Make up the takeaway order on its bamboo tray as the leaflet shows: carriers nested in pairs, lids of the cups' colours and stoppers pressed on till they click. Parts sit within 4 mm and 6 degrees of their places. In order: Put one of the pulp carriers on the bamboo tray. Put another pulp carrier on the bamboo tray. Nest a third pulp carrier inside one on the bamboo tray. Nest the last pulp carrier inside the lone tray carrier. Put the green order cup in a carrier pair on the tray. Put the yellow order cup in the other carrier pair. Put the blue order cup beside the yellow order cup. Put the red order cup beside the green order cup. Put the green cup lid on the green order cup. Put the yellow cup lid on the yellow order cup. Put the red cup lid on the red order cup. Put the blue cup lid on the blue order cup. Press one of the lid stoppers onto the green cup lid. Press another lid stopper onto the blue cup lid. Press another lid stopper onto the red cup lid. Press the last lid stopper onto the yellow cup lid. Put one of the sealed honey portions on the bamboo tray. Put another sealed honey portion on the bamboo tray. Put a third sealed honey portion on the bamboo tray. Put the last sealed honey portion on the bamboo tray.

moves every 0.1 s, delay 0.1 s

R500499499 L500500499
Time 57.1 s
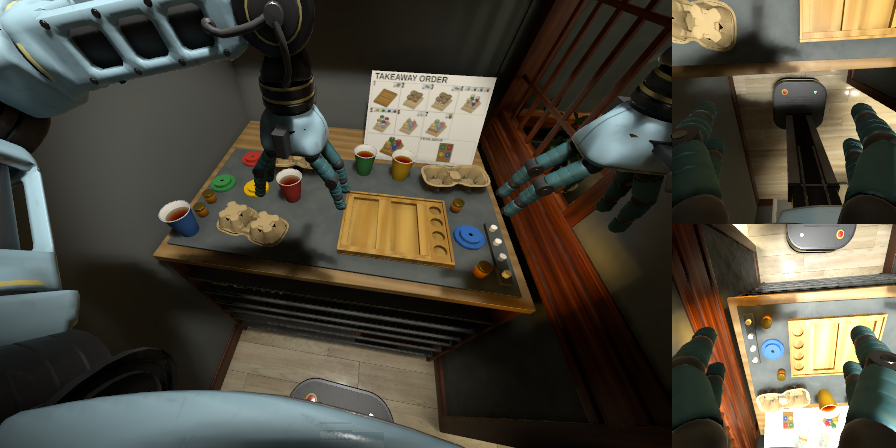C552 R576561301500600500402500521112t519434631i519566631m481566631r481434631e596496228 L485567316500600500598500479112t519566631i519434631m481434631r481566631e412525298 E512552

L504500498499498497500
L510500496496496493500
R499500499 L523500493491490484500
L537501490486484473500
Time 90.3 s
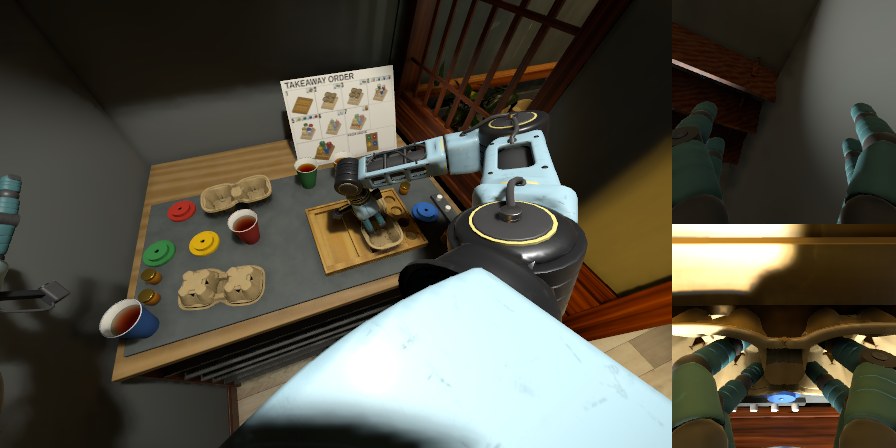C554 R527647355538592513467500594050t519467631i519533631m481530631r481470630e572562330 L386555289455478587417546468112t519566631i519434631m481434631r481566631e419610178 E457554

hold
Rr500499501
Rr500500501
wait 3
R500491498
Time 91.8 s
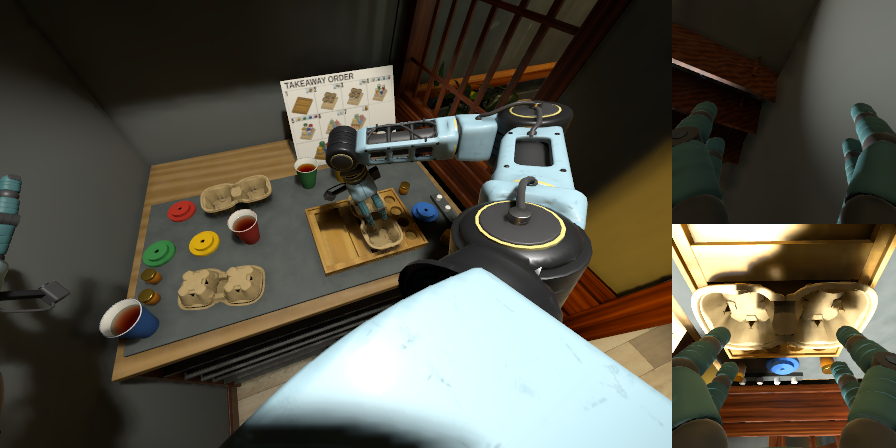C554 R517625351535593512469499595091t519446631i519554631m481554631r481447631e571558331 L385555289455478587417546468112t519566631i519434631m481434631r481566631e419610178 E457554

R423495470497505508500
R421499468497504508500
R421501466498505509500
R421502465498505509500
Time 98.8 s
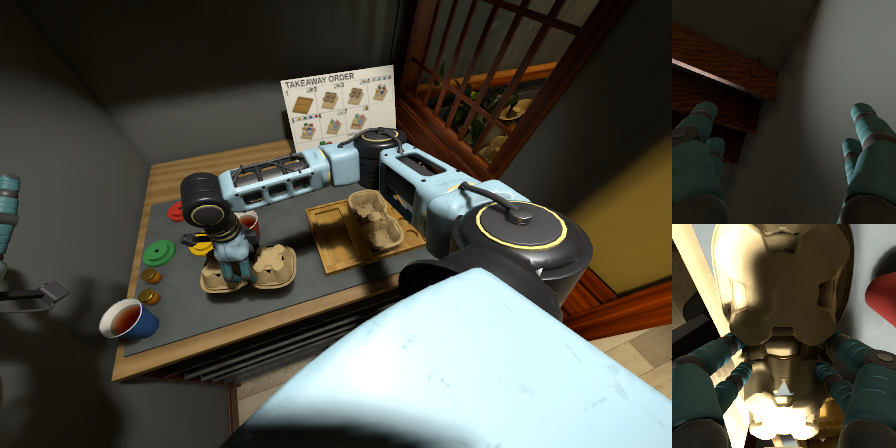C554 R447627308500600500490500599056t518464631i519536631m481537631r481463631e519571333 L386555289455478587417546469112t519566631i519434631m481434631r481566631e420610178 E457554

B500502483
B500503476
B499503469
B499503462
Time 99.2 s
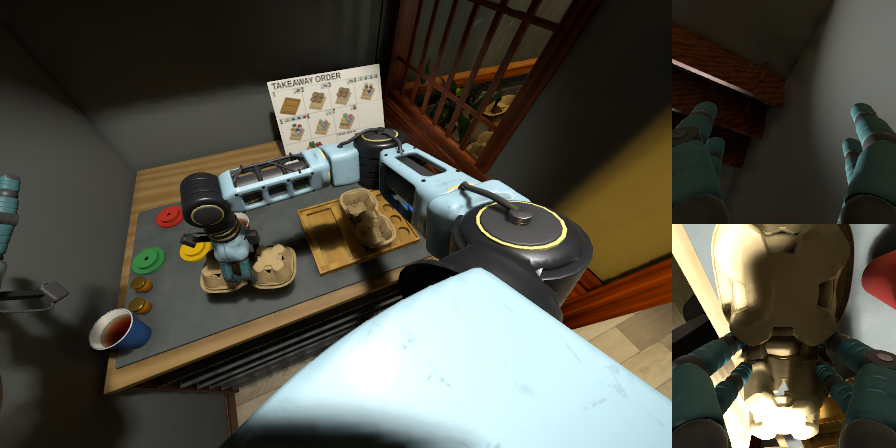C554 R447627308500600500490500599056t518464631i519536631m481537631r481463631e519571333 L386555289455478587417546468112t519566631i519434631m481434631r481566631e420610178 E457554

B500504456
B500505450
B500506444
B499506439
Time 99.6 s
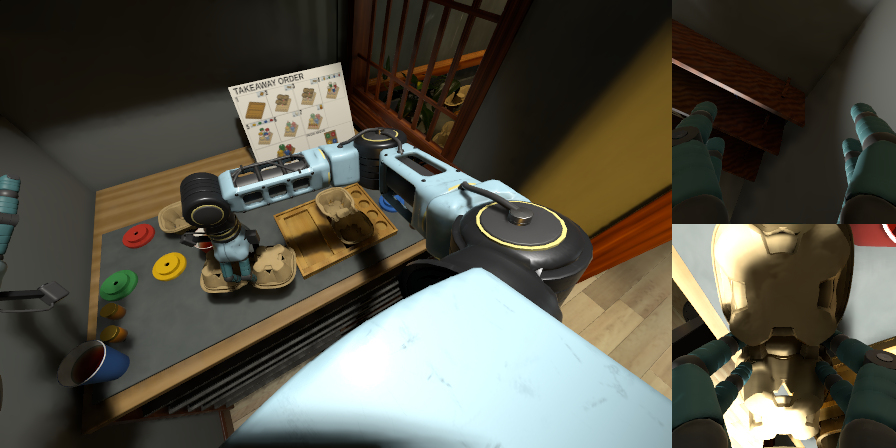C554 R447627308500600500490500599056t518464631i519536631m481537631r481463631e519571333 L386555289455478587417546468112t519566631i519434631m481434631r481566631e420610178 E457554

B499506434
B500507430
B500507427
B500507423
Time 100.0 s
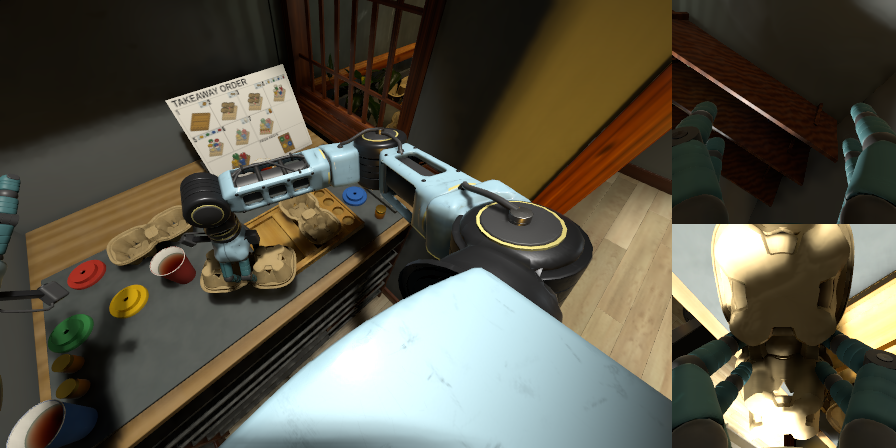C554 R447627308500600500490500599056t518464631i519536631m481537631r481463631e519571333 L386555289455478587417546468112t519566631i519434631m481434631r481566631e420610178 E457554

B499508420
B499508418
Rt501508499i499488499m499488499r499512499 B500508417
B500508416
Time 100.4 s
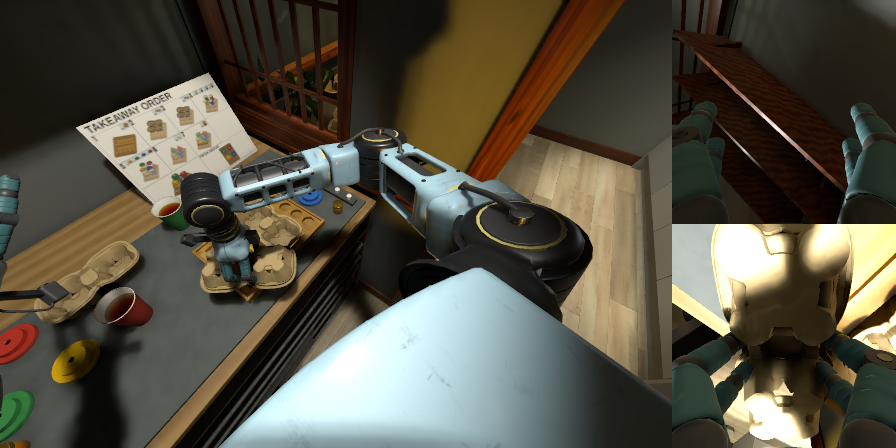C554 R447627308500600500490500599056t518464631i519536631m481537631r481463631e519571333 L386555289455478587417546469112t519566631i519434631m481434631r481566631e420610178 E457554

B499509416
Ri499488498m499487498r499512499 B499508417
Ri499488498m499487498r499512499 B500508418
Ri499488498m499487498r499512499 B500508419
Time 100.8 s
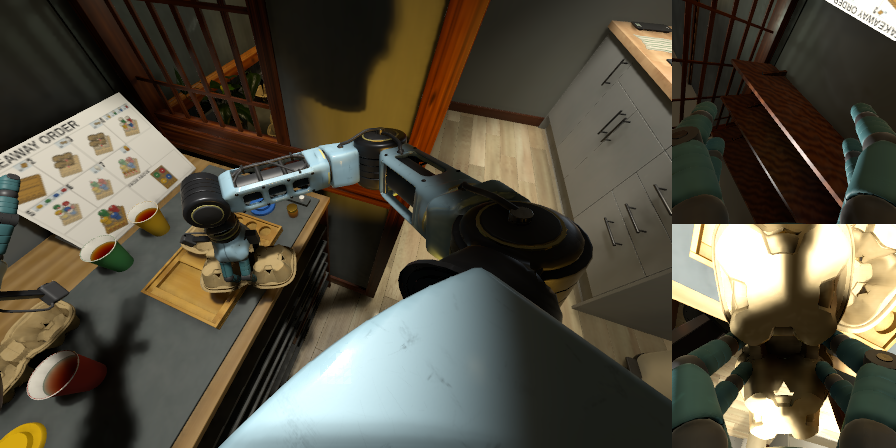C554 R447627308500600500490500599056t518465631i519536631m481537631r481463631e519571333 L386555289455478587417546468112t519566631i519434631m481434631r481566631e420610178 E457554

Ri499488499m499488499r499512499 B499508421
Ri499488499m499488499r499512499 B499507424
Ri499488499m499488499r499512499 B500507428
Ri499488498m499488498r499512499 B500507432
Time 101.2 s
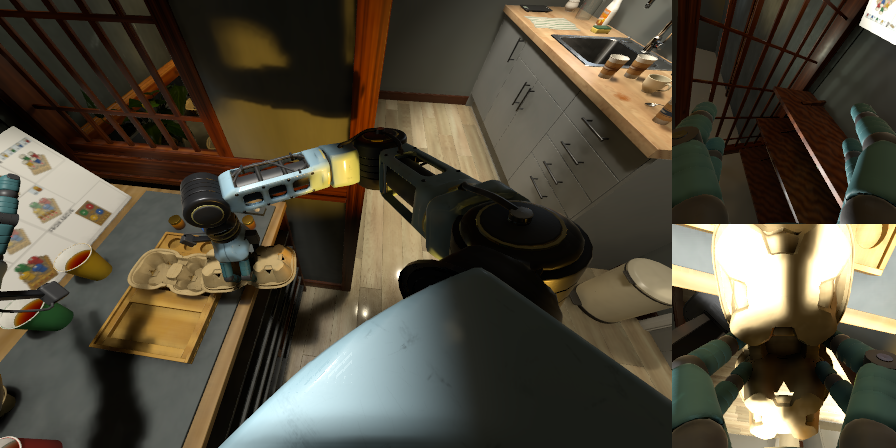C554 R447627308500600500490500599056t518465631i519536631m481537631r481463631e519571333 L386555289455478587417546468112t519566631i519434631m481434631r481566631e420610178 E457554

Ri499488498m499488498r499512499 B500507436
Ri499488498m499488498r499512499 B500506441
Ri499488499m499488499r499512499 B499505446
Ri499488499m499488499r499512499 B499504452
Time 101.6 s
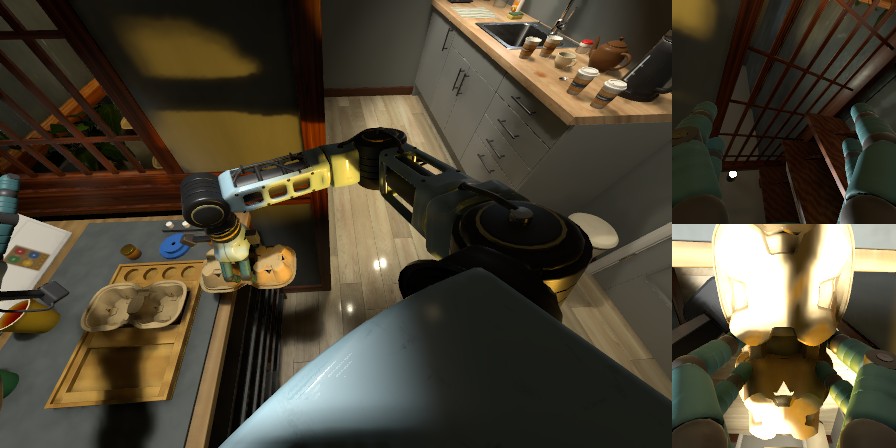C554 R447627308500600500490500599056t518465631i519536631m481537631r481463631e519571333 L386555289455478587417546468112t519566631i519434631m481434631r481566631e420610178 E457554

Ri499488499m499488499r499512499 B500504459
Ri499488498m499488498r499512498 B500504465
Ri499488498m499488498r499512499 B500503471
Ri499488498m499488498r499512499 B500502478
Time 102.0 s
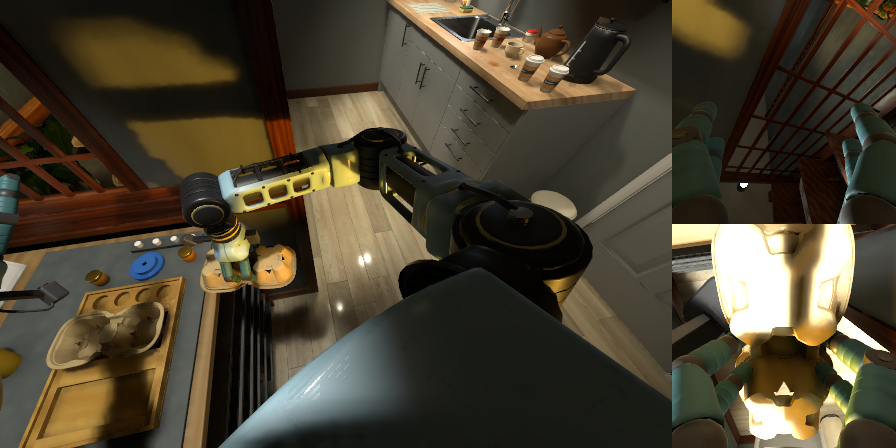C554 R447627308500600500490500599056t518465631i519536631m481537631r481463631e519571333 L386555289455478587417546468112t519566631i519434631m481434631r481566631e420610178 E457554

Ri499488499m499488499r499512499 B500501486
Ri499488499m499488499r499512499 B500501493
Ri499488499m499488499r499512499
Ri499488498m499488498r499512498
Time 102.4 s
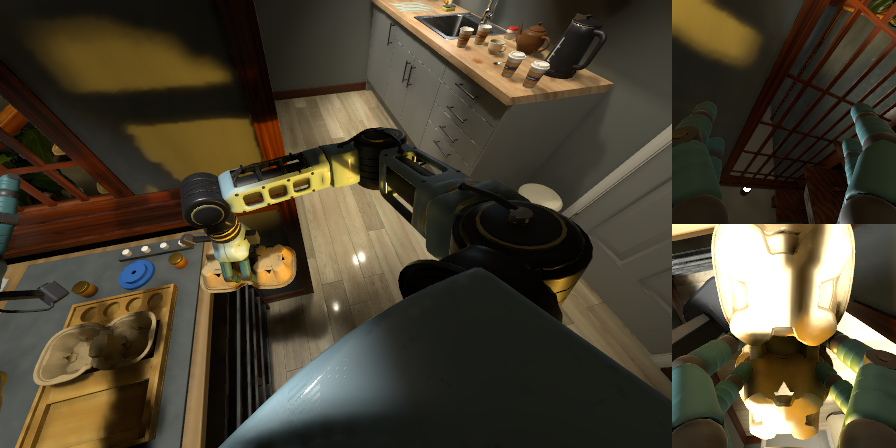C554 R447627308500600500490500599056t518465631i519536631m481537631r481463631e519571333 L386555289455478587417546468112t519566631i519434631m481434631r481566631e420610178 E457554

Ri499488498m499488498r499512498
Ri499488498m499488498r499512499
Ri499488498m499488498r498512499
Ri498488499m498488499r498512499
Ri498488499m498488499r498512499
Ri498488499m498488499r498512499
Ri498488499m498488499r498512499
Ri498488498m498488498r498512499
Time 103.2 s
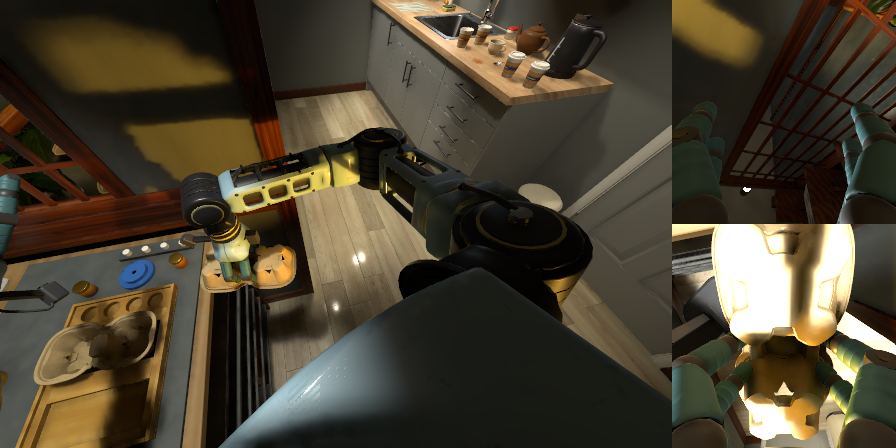C554 R447627308500600500490500599056t518465631i519536631m481537631r481463631e519571333 L386555289455478587417546468112t519566631i519434631m481434631r481566631e420610178 E457554

Ri498488498m498488498r498512499
Ri498488498m498487498r498512499
Ri498488499m498488499r498512499
Ri498488499m498488499r498512499 E502500
Ri498488499m498488499r498512499 E515500
Ri498488498m498488498r498512498 E539500
Ri498488498m498488498r498512499 E569501
Ri498488498m498488498r498512499 E599501
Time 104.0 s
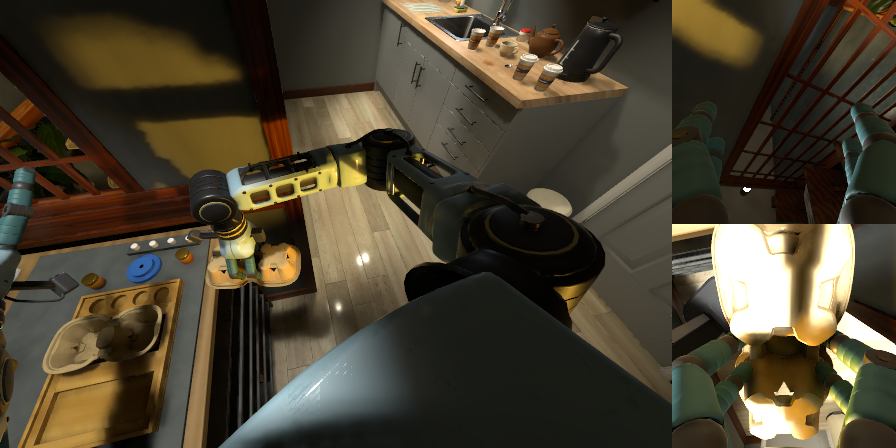C554 R454627312500600500499500600056t518465631i519536631m481537631r481463631e529571331 L392555299463478590414546476112t519566631i519434631m481434631r481566631e416610186 E462554

Ri498488499m498488499r498512499 E625502
Ri498488499m498488499r498512499 E645502
Ri498488499m498488499r498512499 E658502
Ri498488498m498488498r498512498 E663502
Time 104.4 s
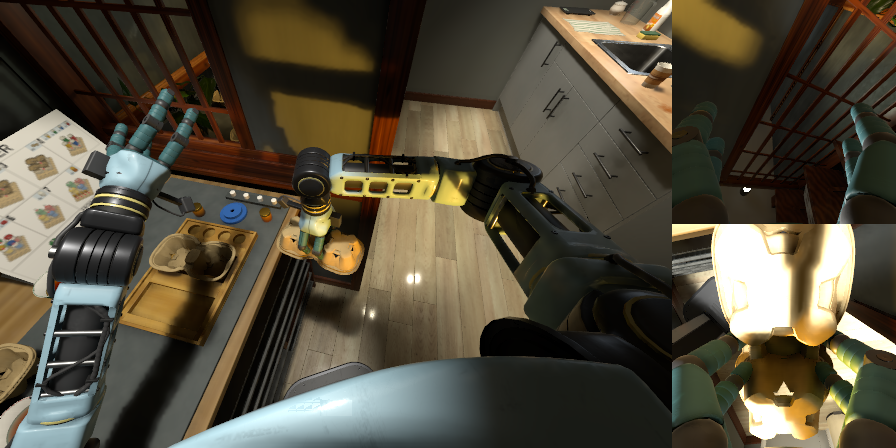C554 R505627323500600500551500586056t518465631i519536631m481537631r481463631e578571301 L444555344515478596415546524112t519566631i519434631m481434631r481566631e406610235 E493554

Ri498488498m498488498r498512499 E660501
Ri498488498m498488498r498512499 E648501
Ri498488499m498488499r498512499 E629501
Ri498488499m498488499r498512499 E603501
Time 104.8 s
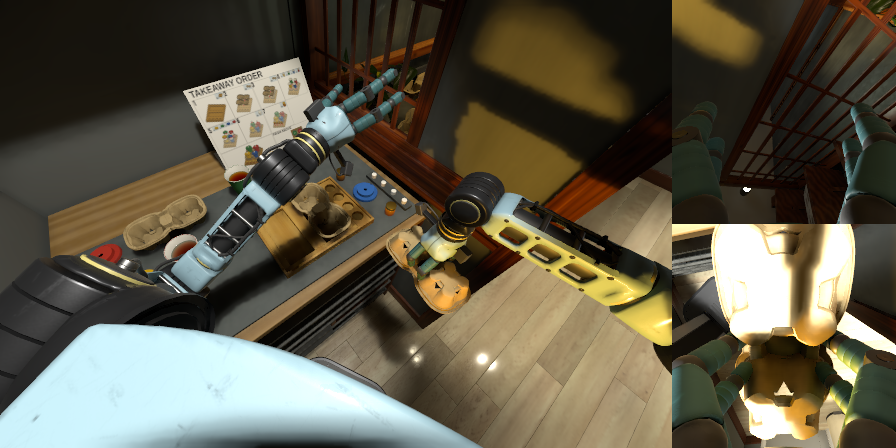C555 R564627298500600500594500535056t518465631i519536631m481537631r481463631e607571234 L531555352573478565449546572112t519566631i519434631m481434631r481566631e432610292 E533555

Ri498488499m498488499r498512499 E572501
Ri498488498m498488498r498512498 E541501
Ri498488498m498488498r498512498
Ri498488498m498488498r498512498
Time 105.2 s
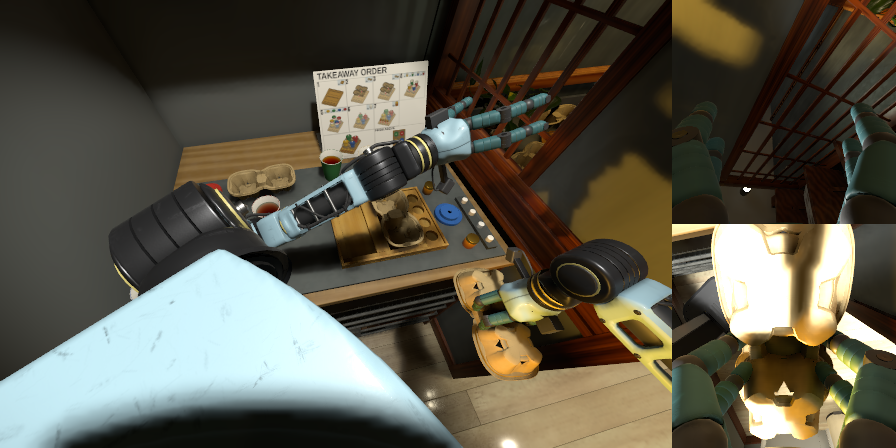C555 R583627275500600500600500504056t518465631i519536631m481537631r481463631e604571201 L567555337589478540473546585112t519566631i519434631m481434631r481566631e455610309 E550555

Ri498488498m498488498r498512499
Ri498488499m498488499r498512499
Ri498488499m498488499r498512499
Ri498488499m498488499r498512499
R499497499i498488498m498488498r498512499 L499500498499501500500t500492500i500508500m500508500r500492500
R499489499i498488498m498487498r498512499 L498502496497503502500t500488500i500512500m500512500r500488500
R499476499i498488498m498487498r498512499 L496505493495506504500t500489500i500512500m500512500r500488500
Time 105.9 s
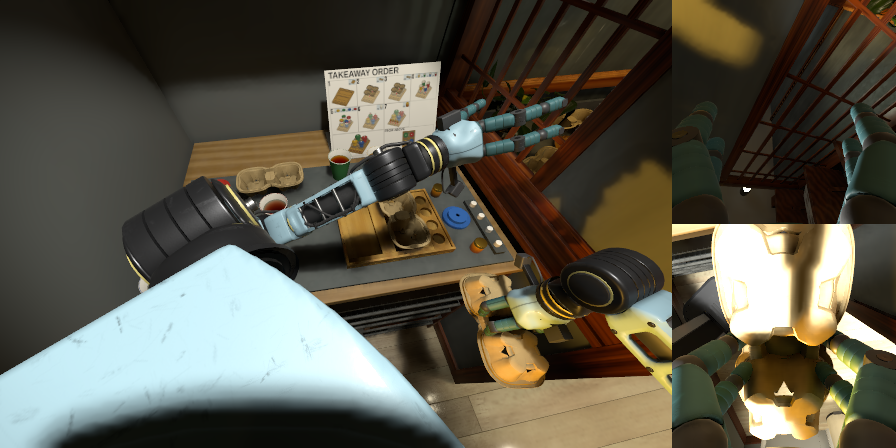C555 R584626274500600500600500503056t518465631i519536631m481537631r481463631e604570200 L569555336590479538475547585108t519562631i519437631m481437631r481563631e456609310 E551555

R500456499502500501500i498488499m498488499r498512499 L495510489491510507500t500489500i500511500m500511500r500489500
R500442499504499501500i498488499m498488499r498512499 L493514485487514509500t500489500i500511500m500511500r500489500
R500441498507498503500i498488499m498488499r498512499 L492518480483519512500t500489500i500511500m500511500r500489500
R500449498512496505500i498488498m498488498r498512499 L492522476480522515500t500489500i500511500m500511500r500489500
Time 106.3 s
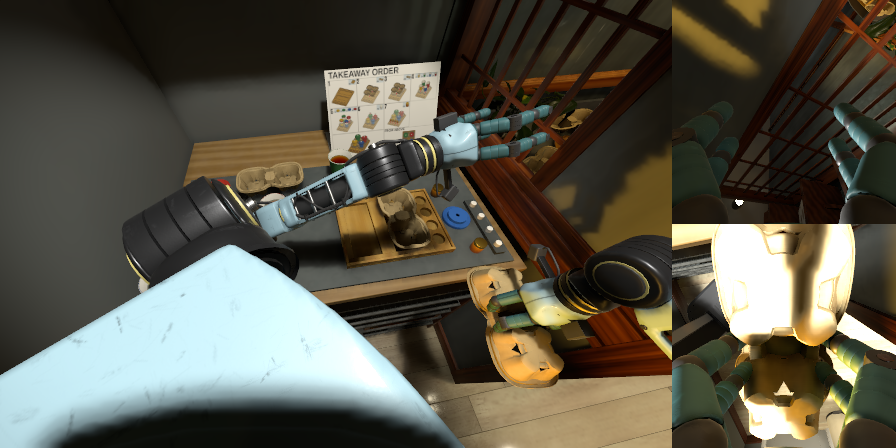C555 R584613274499600503600501504056t518465631i519536631m481537631r481463631e605565199 L567558332595489530481554582080t519547631i519451631m481451631r481549632e448603317 E551555

R500466497521494508500i498488498m498488498r498512499 L494524472479525516500t500490500i500511500m500511500r500489500
R501481496530492511500i498488498m498488498r498512499e503508444 L495525470478526517500t500496500i500507500m500507500r500494500
R501491495538490514500i498488499m498488499r498512499e498514426 L496526468477526517500i500501500m500501500r500499500
R502495494544488517500i498488499m498488499r498512499 L497527469477525518500t500495499i500507499m500507499r500492499
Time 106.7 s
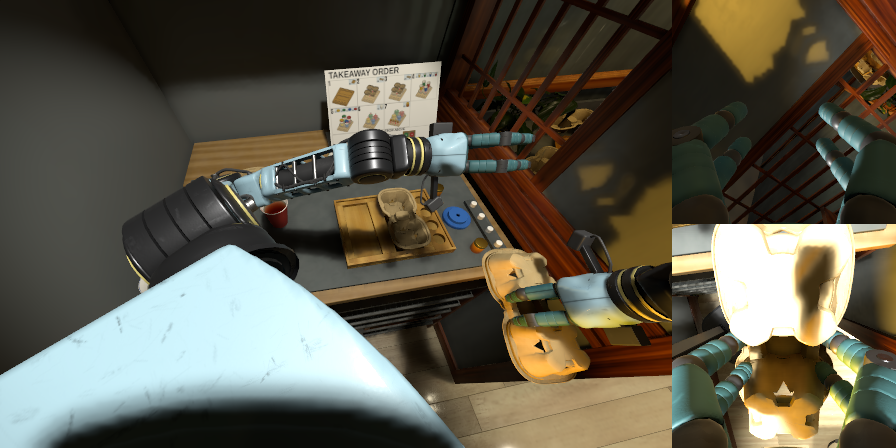C555 R584602274489596525599508511055t518465631i519536631m481537631r481463631e607566184 L566567323600509504491569572060t519538631i519462631m481462631r481538632e439586328 E551555

R502496494548487518500i498488499m498488499r498512499 L498527470477525518500t500484497i500522496m500522496r500478496e500461521
R502496495550487518500i498488499m498488499r498512499 L499527470477524517500t500498500i500503500m500503500r500497500
R503496496550488518500t501507499i498488498m498488498r498512499 L501527467476525517500t500504500i500496500m500496500r500504500
R504498497550489518500i498489498m498488498r498512499 L503527463476526516500t500508501i500490501m500490501
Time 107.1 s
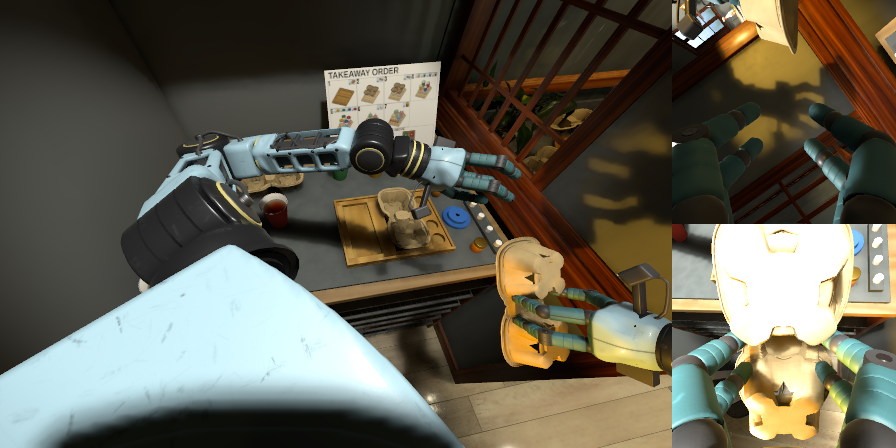C555 R582601274464568564593517533055t518465631i519536631m481537631r481463631e601572161 L566577313593525474493584554041t519530630i519472630m481472630r481528630e440578334 E551555

R506499498550490518500i498489498m498488498r498512498 L506527460476527516500
R507500499550491518500i498489498m498488498r498512498 L507527459477526515500
R507500500550491518500i498489499m498488499r498512499e460571515 L508525461480524514500
R505499500547492518500i498489499m498488499r498512499e455575530 L507522466483520512500
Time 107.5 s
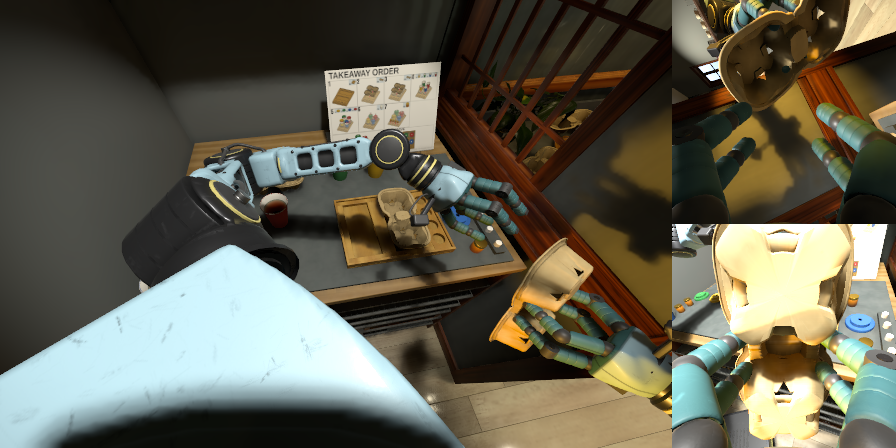C555 R583599274444520581583512554055t519465631i519536631m481537631r481463631e592587156 L568586301577529443489594533055t519536631i519464631m481464631r481536631e452588332 E551555

R503500499539494515500i498489499m498488499r498512499e456565535 L506517473487516509500
R501500499528496511500i498489499m498487499r498512499e464547532 L504512481491511507500
R499501499517498507500i498488499m498487499r498512499
Ri498488498m498487498r498512498 L500503494497503502500
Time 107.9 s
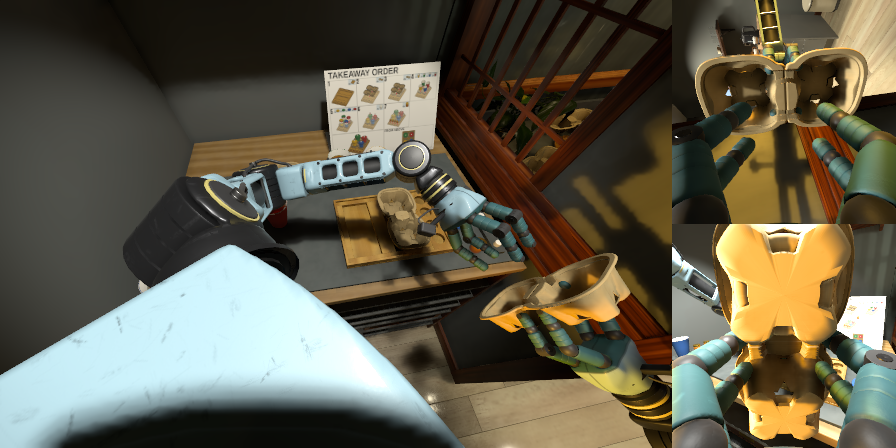C555 R584597274439479576578501563055t519465631i519536631m481537631r481463631e580603165 L569591292563526427484596521055t519536631i519464631m481464631r481536631e460592330 E551555

Ri498488498m498488498r498512499 L499500497499501501500
R499500499i498489498m498488498r498512499
Ri498489499m498488498r498512499
Ri498489499m498488499r498512499
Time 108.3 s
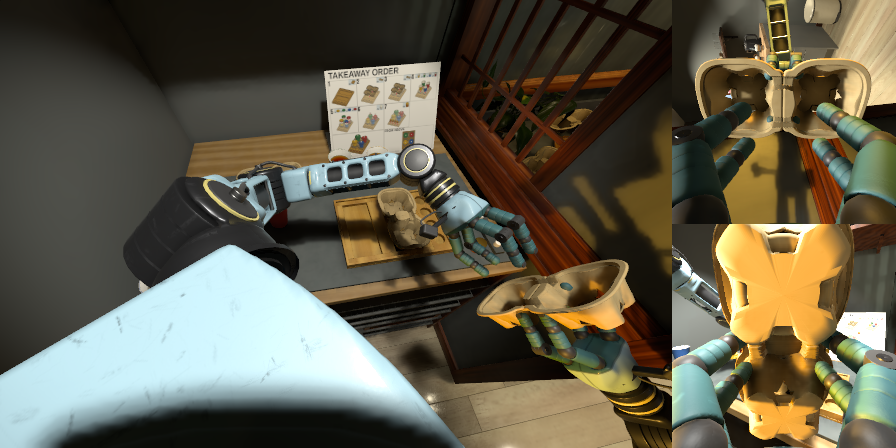C555 R584598274439474575577500563055t519465631i519536631m481536631r481463631e579605167 L569592291561526425483597520055t519536631i519464631m481464631r481536631e461593330 E551555

Ri498489499m498488499r498512499
Ri498489499m498488499r498512499
R498500500i498489498m498488498r498512498
Ri498489498m498487498r498512498
Ri498488498m498487498r498512498
Ri498489499m498488498r498512499
Ri498489499m498488498r498512499
Ri498489499m498488498r498512499
Ri498489499m498488499r498512499
Ri498489499m498488499r498512499 L499500499
Ri498489499m498488499r498512499 L503501495
Ri498488498m498487498r498512499 L508502490
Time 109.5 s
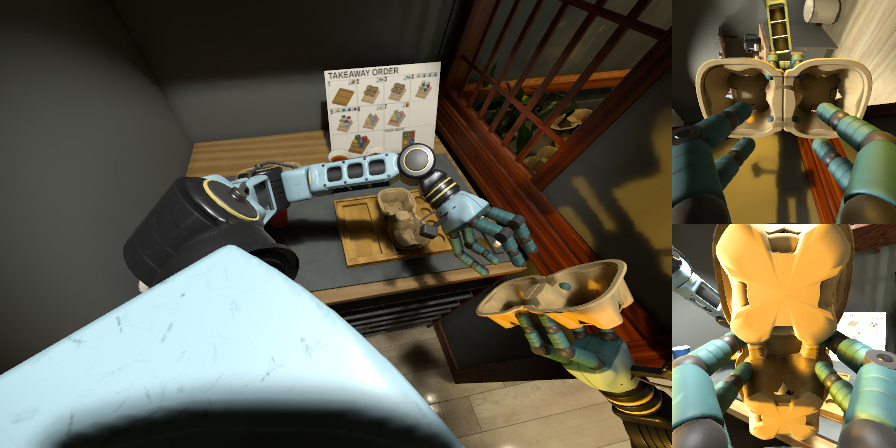C555 R584598274439474575577500563055t519465631i519536631m481537631r481463631e579605167 L570592291561526425483597520055t519536631i519464631m481464631r481536631e461593330 E551555

Ri498488498m498487498r498512499 L516505480
Ri498488498m498487498r498512499 L523509470
Ri498489499m498488499r498512499 L526511466
Ri498489499m498488499r498512499 L525510468
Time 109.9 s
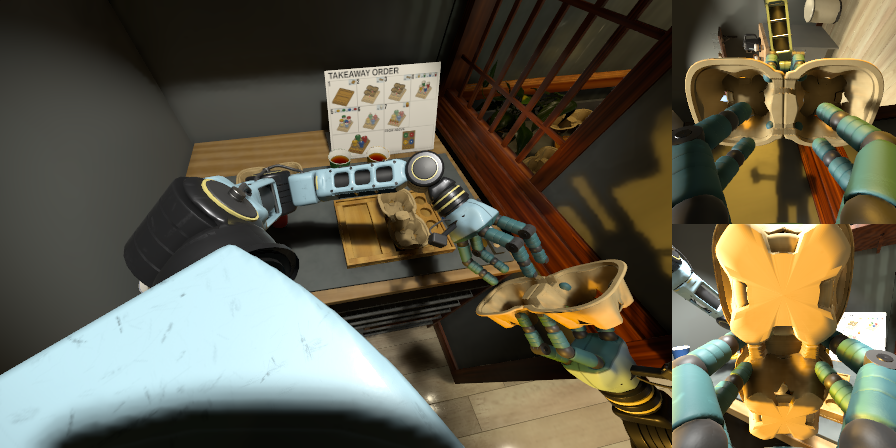C555 R584598274439474575577500563055t519465631i519536631m481536631r481463631e579605167 L575594285561526425483597520055t519536631i519464631m481464631r481536631e468595328 E551555

Ri498489499m498488499r498512499 L519508474
Ri498489499m498488499r498512499 L512505482
Ri498489499m498488498r498512499 L506503490
Ri498489499m498487498r498512499
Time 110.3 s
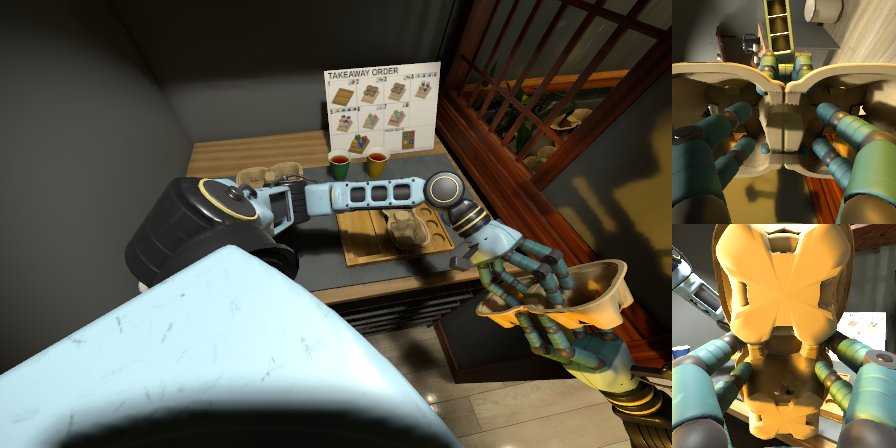C555 R583598274439474575577500563055t519465631i519536631m481537631r481463631e578605167 L581596277561526425483597520055t519536631i519464631m481464631r481536631e473597325 E551555

Ri498489498m498487498r498512499
R499499500i498489498m498488498r498512498 Lt500498500i500502500m500502500r500498500
Ri498489499m498488499r498512499 Lt500488500i500512500m500512500r500488500
Ri498489499m498488498r498512499 L499499499
